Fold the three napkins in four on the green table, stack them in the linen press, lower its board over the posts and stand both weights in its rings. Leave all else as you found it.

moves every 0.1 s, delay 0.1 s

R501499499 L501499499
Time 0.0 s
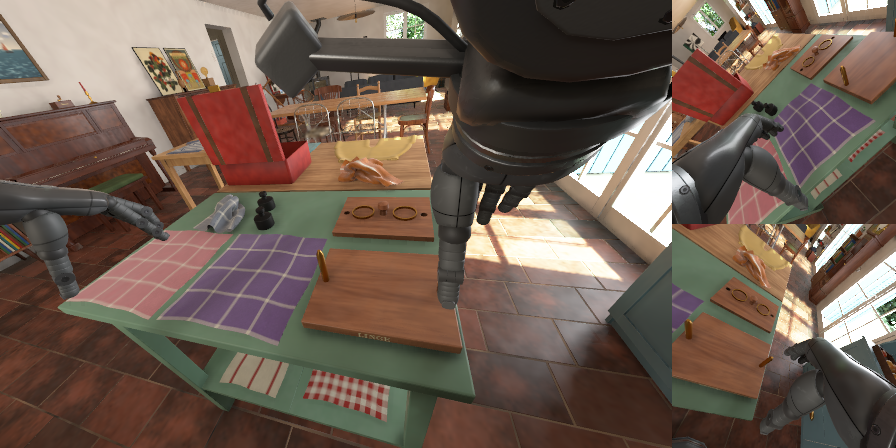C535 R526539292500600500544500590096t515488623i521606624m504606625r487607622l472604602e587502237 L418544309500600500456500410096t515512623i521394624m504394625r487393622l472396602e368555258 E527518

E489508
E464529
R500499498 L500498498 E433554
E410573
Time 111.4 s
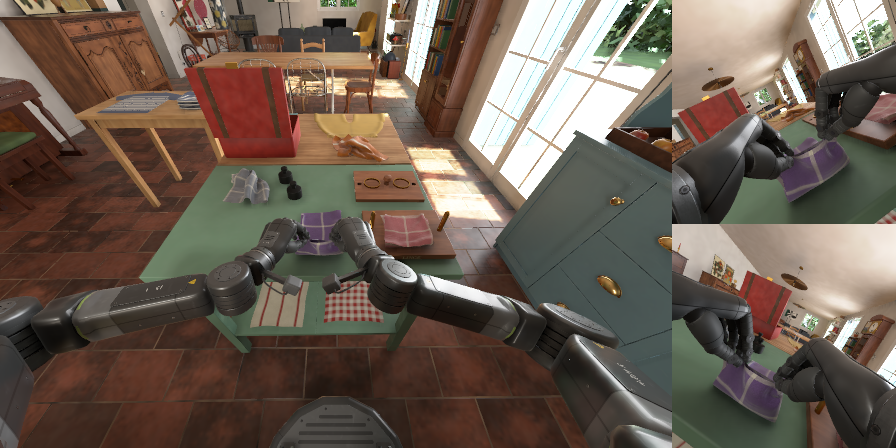C545 R502606348464580548486444582000t514543624i522550625m503548625r487547622l473549610e598596286 L482607348535580549487556418000t515459625i522447626m504451626r487453622l472451609e387578279 E500540

R500488532481500500500 L500488531480499499500
R500494531481500500500 L499495531481499500500
R500500532481500500500 L500501532481499500500
R500507532481500500500 L500507532481500500500
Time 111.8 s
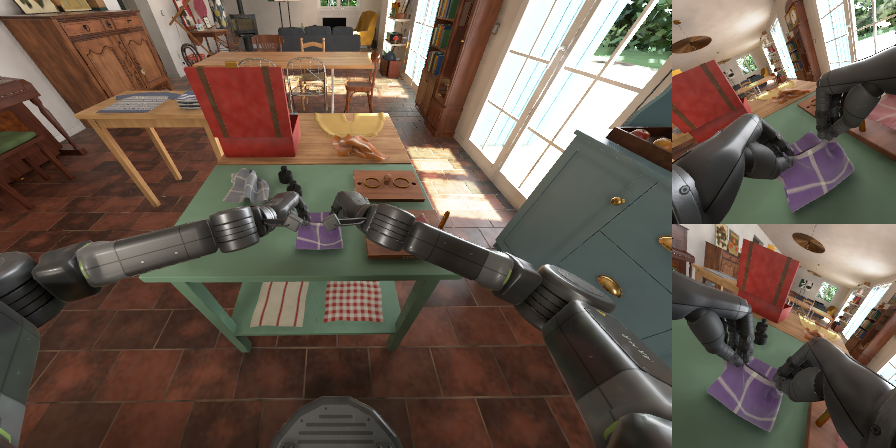C545 R502603359464589528485465593000t514544624i522550625m503548625r487547622l473549610e595587293 L482604359535589528488534407000t515459625i522447626m504451627r487453622l472451609e391569286 E500540

R500511532481499500500 L500510532481500499500
R500514532482499500500t503517493 L499513531482499499500
R500515532483500500500 L499515531483499500500
R500518530486500499500 L500518530486500500500e532499520
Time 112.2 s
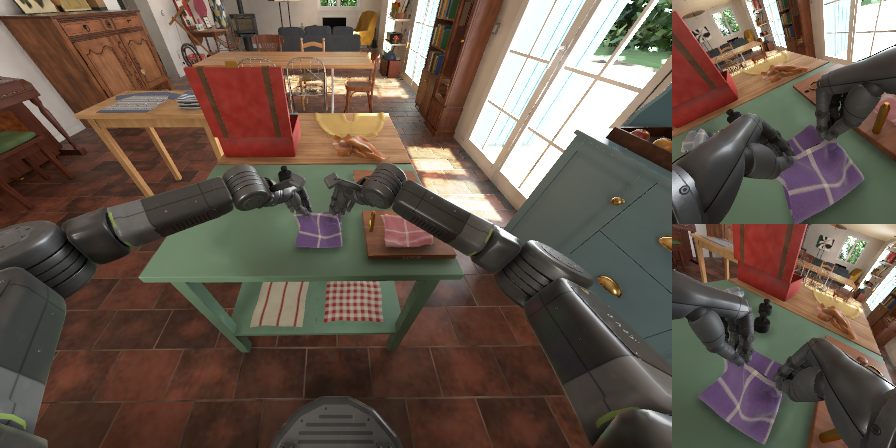C545 R502608372464593502484492598000t514544624i522550625m503548625r487547622l473549610e586581300 L482608372536593504489508401000t515458625i522447626m504451627r487453622l472451609e400563295 E500540

R500521529489500499500 L500520529489500500500
R500523528491500500500 L499522528491499500500i498511496
R501521526492501500500 L499521525492499500500
R501516520494501500500 L500516519494499500500
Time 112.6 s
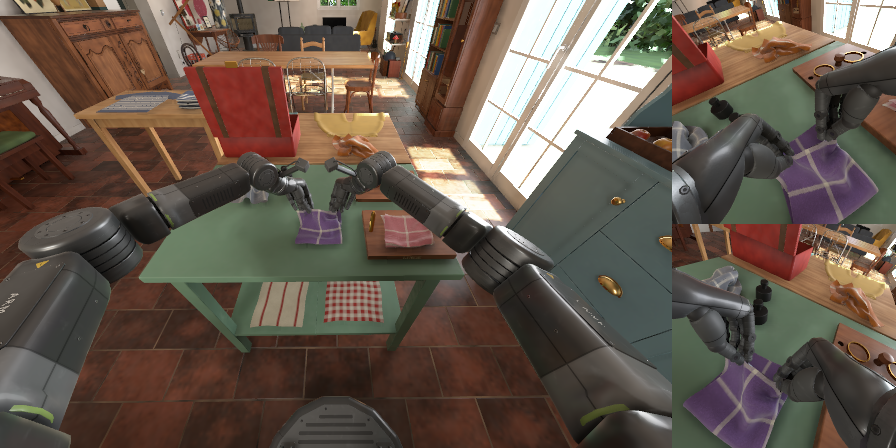C545 R501617384465592485484510598000t514544624i522550625m503548625r487547622l473549610e572577305 L481617383536592487489490401000t515457624i522449626m504451627r487453622l472451609e414565302 E500540

R501510512497500499500 L500510512496499500500
R501504505499500499500 L499504505
hold
L500499499
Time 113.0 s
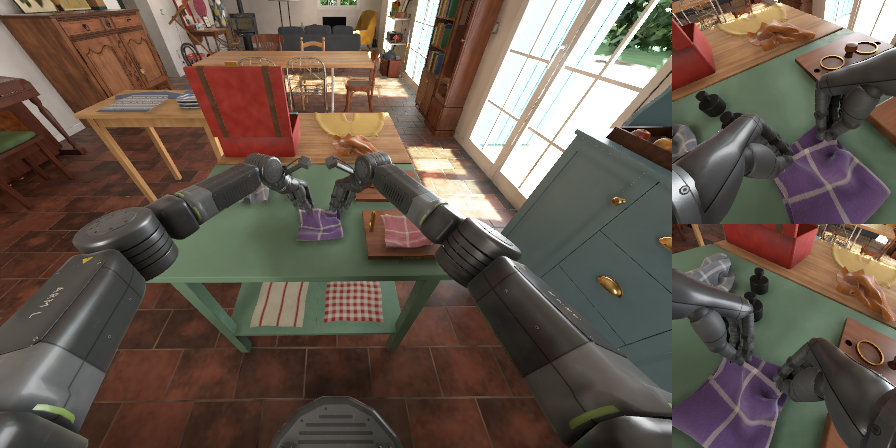C545 R501622390465591479484516597000t514544624i522550625m503548625r487547622l473549610e561575307 L482622389537591480489483402000t514457624i521448626m504451627r487453622l472451609e423567305 E500540

hold
hold
hold
R502499498 L500498498
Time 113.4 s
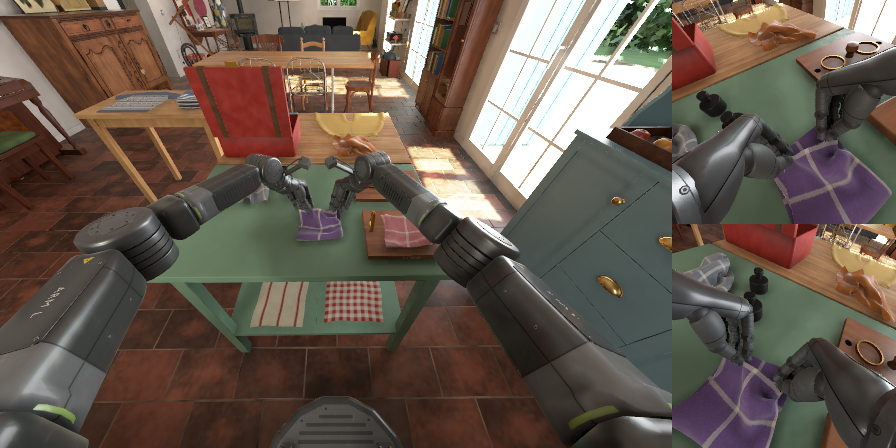C545 R501622390465591479484516597000t514544624i522550625m503548625r487547622l473549610e561575307 L481622389537591481490484402000t514457624i521448626m504451627r487453622l472451609e423567305 E500540

hold
R502499498
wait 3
Rt503515494i498490496m501496498r500501500l499501500 Lt502484494i499509496m500507496r500499500
Rt502503498i499500500m501506500r500508501l499505501 Lt501496498i500499499m500496499r500492501l498491501
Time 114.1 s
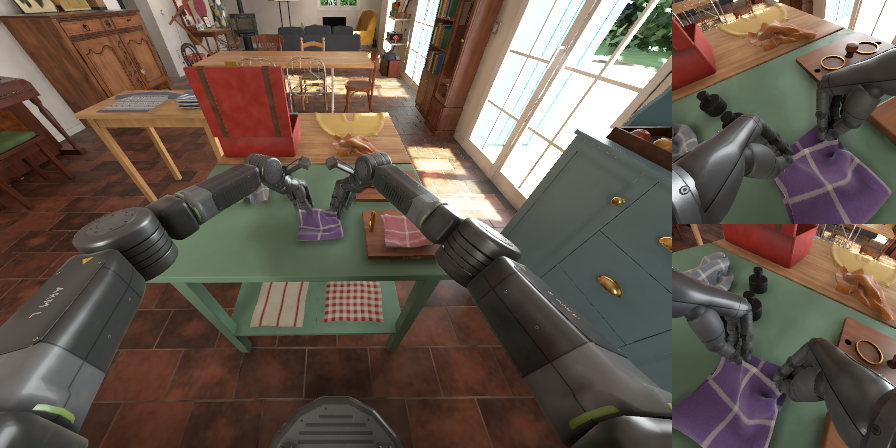C545 R502622390465591479484516597000t514544624i522550626m503549625r487547622l473549610e561575307 L481622389537591481490484402000t515457624i521448626m504451627r487453622l472451609e423567305 E500540

Rt501482501i500515501m500520501r498526503l497518501 Lt501515500i500484500m500481499r499480502l498479501
Rt501475501i499526500m500524501r499525500l499526500 Lt501525501i500480500m501478500r499470501l500472500
Rt500475502i500522500m500518500r501518499l500520499 Lt500528500i500478499m501478499r500478500
Rt500484500i499515499m500512499r502507498l501511499 Lt500516500i500487499r501490498
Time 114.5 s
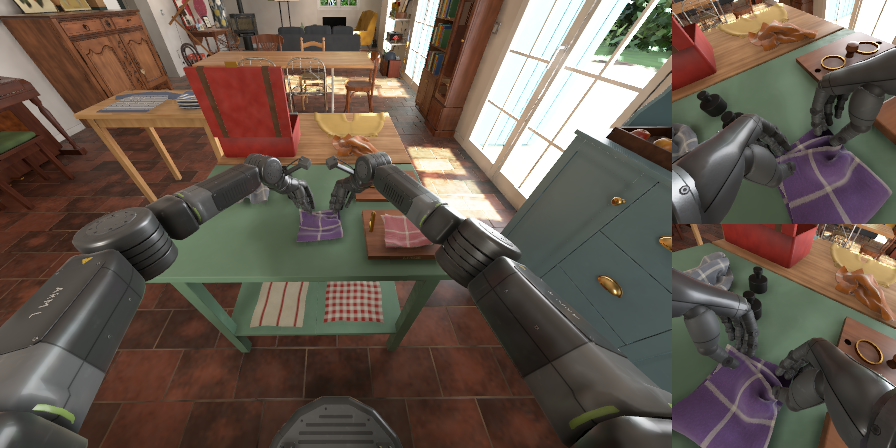C545 R502622390465591479484516597032t515524625i522571626m504571626r486572623l471573610e561575307 L481622389537591481490484402033t515477625i521429626m504429626r486426623l471424610e423567305 E500540

Rr501506499l502507499 Li500494500m500494499r501497498l501496499
Lt500501500
hold
hold
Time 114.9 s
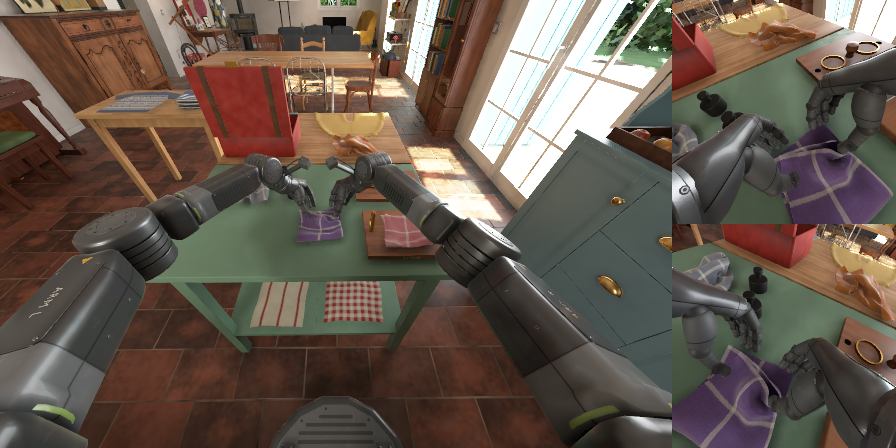C545 R502622390465591479484516597045t515517625i521577626m504577625r488577622l473579609e561575307 L481622389537591481490484402046t515484624i521423626m504423625r487423622l472421609e423567305 E500540

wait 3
R500497498 L500497498
R500495499 L500495499
R501492500501501501500 L500492500501501500500
R501490501503501501500 L501490501503501500500
R501486501505502501500 L501486502505502500500
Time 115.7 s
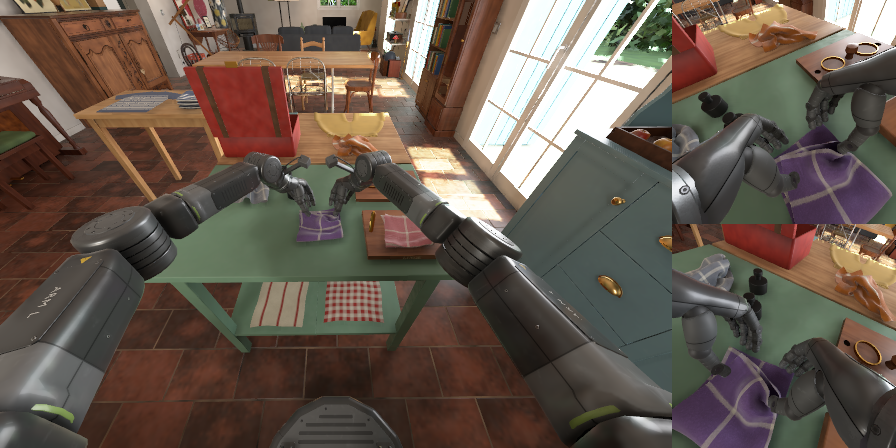C545 R502620390464591480485515598045t515517625i521577626m504577625r487578622l473579609e563575307 L481620389537591481489484402046t515484624i521423626m504423625r487423621l472420609e422566305 E500540

R501485500508502500500 L500485501508502501500
R500488496512501500500e523504496 L499488496512501501500
R499493492515501500500 L499493490516500500500
R499496488517500501500 L499496486518500500500e469500486
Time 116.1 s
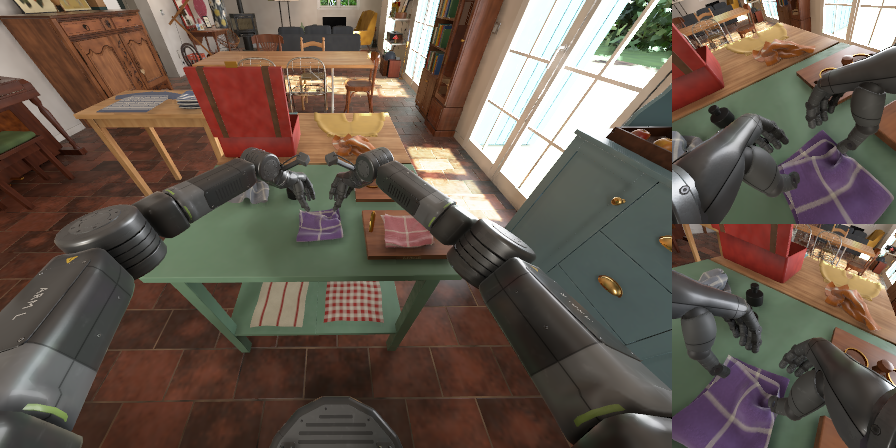C545 R501616391464593491487505599045t515517625i521577626m504577625r487578622l473579609e568575306 L481616390535593491487495401046t515483624i521423626m504423625r487423621l472420609e418565304 E500540

R499497486518500501500 L499498484518501500500
R499498486518500500500 L499498485518501499500
R498498486518500500500 L499499485518500499500
R498498487518500501500 L500498485518500500500
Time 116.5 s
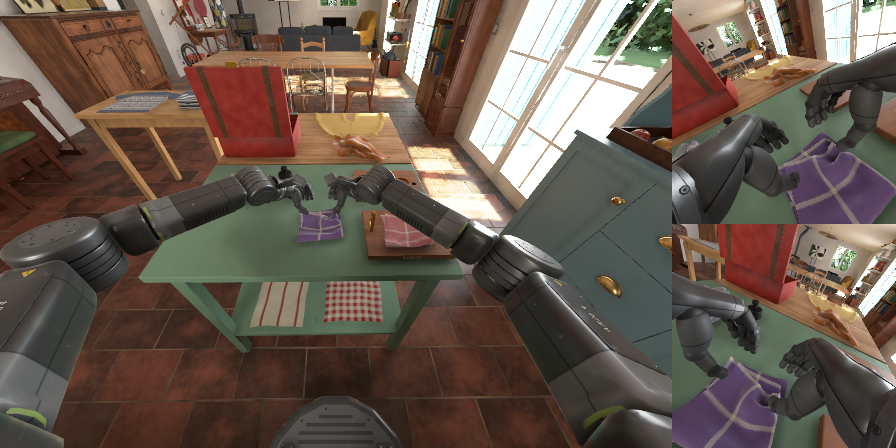C545 R501615387464592515487479597045t515517625i521577626m504577625r487578622l473579609e580582302 L480615386536592515487521403046t515483624i521423626m504423625r487423621l472420609e405567298 E500540

R499498487519500501500 L500498485518501500500
R499498487519500500500 L499498486518501500500
R499499487518500500500 L498498486518500500500
R499499488517500500500 L498499487518500500500
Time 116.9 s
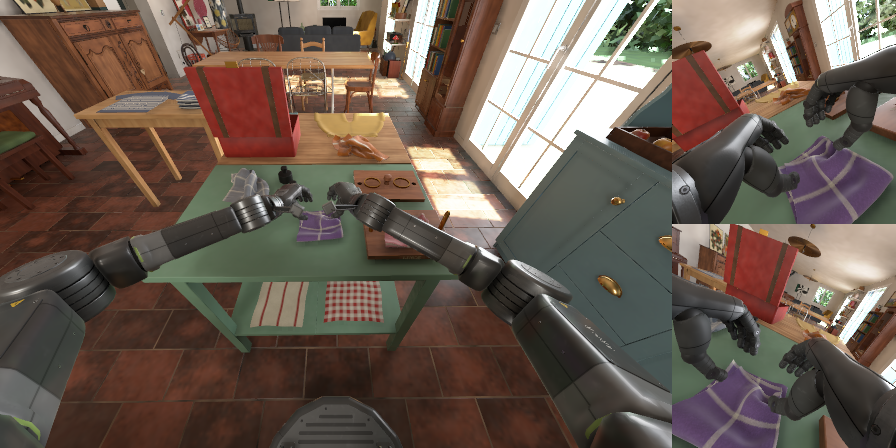C545 R500614383464585538487455588045t515517625i521577626m504577625r487578622l473579609e585592295 L480614381536585538486545412046t515483624i521423626m504423625r487423621l472420609e399578290 E500540

R500499489516500500500 L499499489516500500500e497529480
R500499492512500500500 L499499492512500500500e499521485
R500499494508500500500 L499499494508500500500e500514490
hold
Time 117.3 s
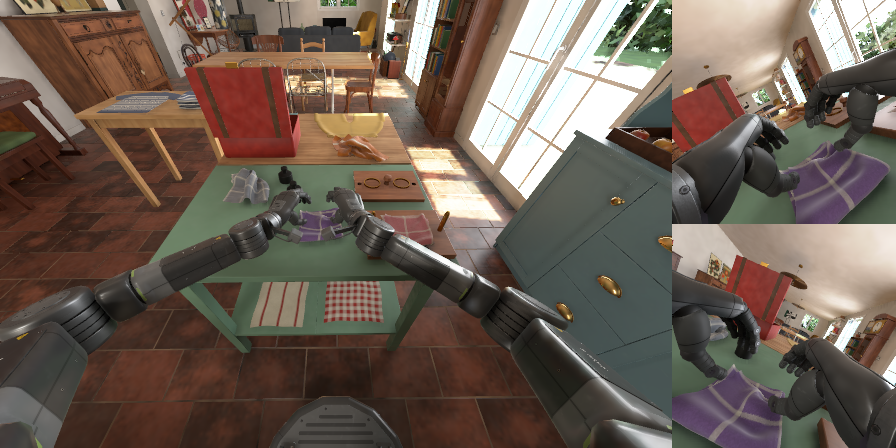C545 R500614379463574557487436576045t515517625i521577626m504577625r487578622l473579609e585603287 L479614377537574556486564424046t515483624i521423626m504423625r487423621l472420609e397591281 E500540

hold
hold
hold
hold
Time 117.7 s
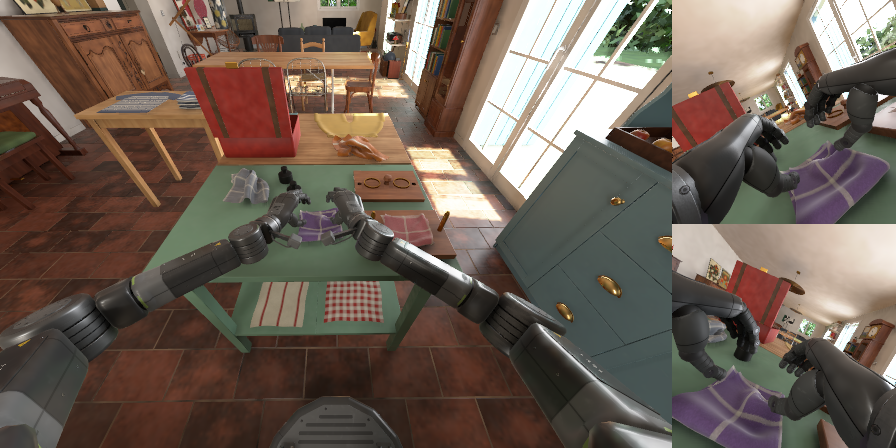C545 R499614379463573558487434574045t515517625i521577626m504577625r487578622l473579609e585603287 L479614377537573557486565425046t515483624i521423626m504423625r487423621l472420609e397591281 E500540

hold
R500499499
hold
R500499500
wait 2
R500505499 L501505499
R500513498500499500500e499504497 L502512500501500500500
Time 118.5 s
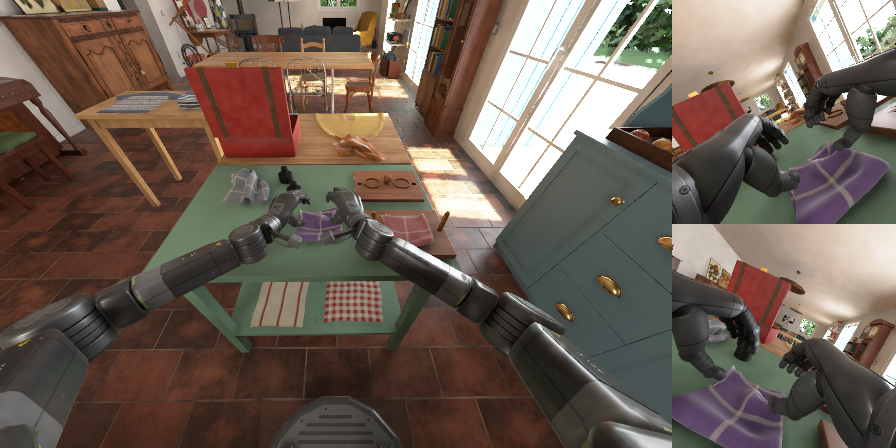C545 R499614379463573558487434574045t515517625i521577626m504577625r487578622l473579609e585603287 L479614377537573558486565426046t515483624i521423626m504423625r487423621l472420609e397591281 E500540

R501519498e499507495 L502519500
R501519499e497508494 L502519499
R501514499 L501514499
R500507499 L501507499
